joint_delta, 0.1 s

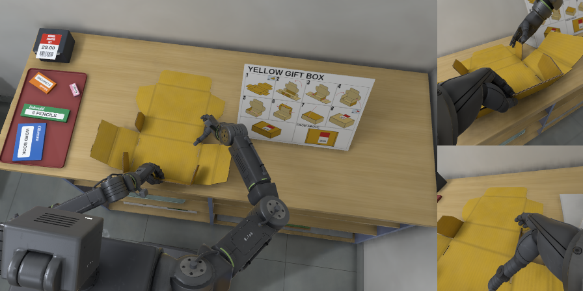R joints 48 36 -64 74 82 -44 44, 577 -107 71, -25 71 -66, 93 -2 -37, 81, tips 13 -26 93, 18 105 94, 3 106 95, -10 106 92, -24 101 75. L joints 8 27 -52 117 4 -56 70, 390 -13 46, -1 -50 -87, -100 3 -1, 0, tips 12 -32 103, 16 -43 104, 3 -46 104, -11 -48 101, -24 -45 92. Torso joints 841. Base. Camera 76 -266 1303, 35 6 -93, 18 -98 0

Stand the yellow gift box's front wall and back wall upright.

R493510498522492503514500t500500500i500500500m500500500r500500500l500501499 L511494502481512504496500t502483493i501509495m501506497r500500500l501502499 B500500500
